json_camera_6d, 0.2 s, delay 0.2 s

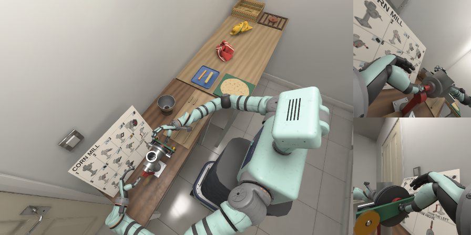R -91 124 847, -45 88 -14, -78 -47 -43, 52, tips 12 7 105, 18 72 105, 3 72 105. L -200 274 783, 72 -59 35, 69 62 -37, 44, tips 13 -11 104, 18 -67 105, 3 -68 105. Base. Camera 982, 0 -51 -86
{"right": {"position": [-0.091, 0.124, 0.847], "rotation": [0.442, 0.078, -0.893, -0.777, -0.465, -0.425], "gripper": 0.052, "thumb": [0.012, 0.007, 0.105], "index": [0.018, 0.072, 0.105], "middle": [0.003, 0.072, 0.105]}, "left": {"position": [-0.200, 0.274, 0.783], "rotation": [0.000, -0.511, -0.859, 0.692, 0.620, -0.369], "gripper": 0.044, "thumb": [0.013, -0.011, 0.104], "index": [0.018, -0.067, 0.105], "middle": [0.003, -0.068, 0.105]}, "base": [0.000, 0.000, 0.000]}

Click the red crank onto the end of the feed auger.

{"right": {"position": [-0.092, 0.125, 0.847], "rotation": [0.442, 0.078, -0.893, -0.775, -0.468, -0.425], "gripper": 0.037, "thumb": [0.013, 0.012, 0.105], "index": [0.018, 0.072, 0.105], "middle": [0.003, 0.072, 0.105]}, "left": {"position": [-0.200, 0.273, 0.784], "rotation": [-0.002, -0.511, -0.860, 0.691, 0.620, -0.370], "gripper": 0.044, "thumb": [0.013, -0.011, 0.104], "index": [0.018, -0.067, 0.105], "middle": [0.003, -0.068, 0.105]}, "base": [0.000, 0.000, 0.000]}
